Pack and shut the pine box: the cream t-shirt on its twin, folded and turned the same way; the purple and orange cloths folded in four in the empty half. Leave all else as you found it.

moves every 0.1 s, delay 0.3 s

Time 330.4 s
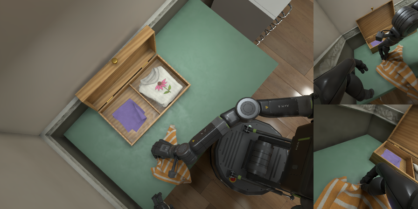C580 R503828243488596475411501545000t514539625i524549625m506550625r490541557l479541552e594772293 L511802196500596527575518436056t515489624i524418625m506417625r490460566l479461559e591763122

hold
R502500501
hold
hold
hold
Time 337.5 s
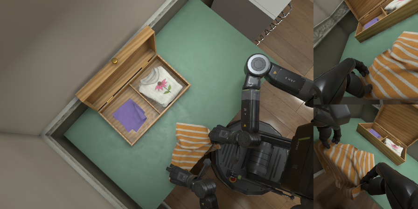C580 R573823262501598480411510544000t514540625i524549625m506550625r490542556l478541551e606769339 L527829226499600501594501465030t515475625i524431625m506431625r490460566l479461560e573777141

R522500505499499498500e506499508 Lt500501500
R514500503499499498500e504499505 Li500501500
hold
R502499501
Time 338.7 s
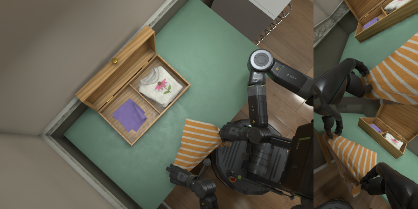C580 R584824264505597478410514541000t514540625i524549625m506550625r490542556l478541551e609770343 L527829227499600500594501465030t515476625i524431625m506431625r490460566l479461560e573777142

Rt500481500i500518499m499518500r500499505
Ri499513500m500512501
Rt500494500i500504500m500504500r500500502l500500502
Rt500499500r500500502 Li499501500
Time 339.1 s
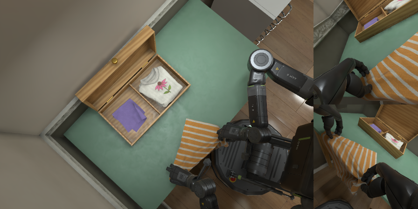C580 R584824264505597478410514541021t515529624i524566625m506566625r490541562l479539558e609770343 L527829227499600500594501465030t515476624i524431625m506431625r490460566l479461560e573777141

Rt500501500m500499500r500500502 Lt501495500i499503500m500503500r500500498l500500499
Rr500500502 Lt501491499i499504499m500504499r500500497l501500497
Lt501492499i500504499r500500497
Lt500496500r500500497l501499497
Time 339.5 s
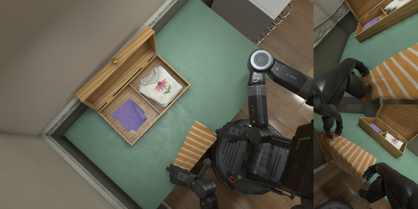C580 R584824264505597478410514541031t515524624i524570625m506570625r490541565l479539560e609770343 L527829227499600501594501465029t515476624i523432625m506432625r490460566l478461559e573777141

Lt500500501i500501500m500501500r500500497
Lt500502501r500500497l500499498
Li500500501r500499498
R501498501 Lm500500501r500499500l500500501
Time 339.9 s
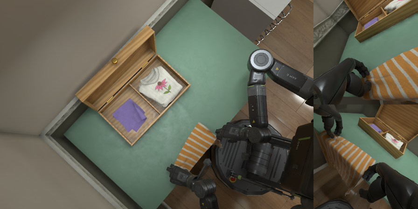C580 R584824264505598478410514541030t515524624i524570625m506570625r490541566l479539560e609770343 L527829226499600501594501465019t515469623i523436624m506435624r490460562l479460556e573777141

R501491500 Lr500499502
R501481500 Lm500501500r500500502l500501502
R499475500500500501500 Li501500500m500501500r500500502
R496476502501499501500 Ll500500502
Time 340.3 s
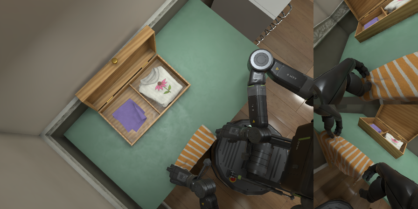C580 R584823264505597478410514541030t515524624i524570625m506570625r490541566l479539560e609769343 L527829227499600501594501465019t515470624i523436625m506436625r490459561l479460556e573777141

R485482505502497502500 Lr500500502
R474488508503496503500e501486504
R468492511504496503500e501487504
R465493511504495503500e501489503
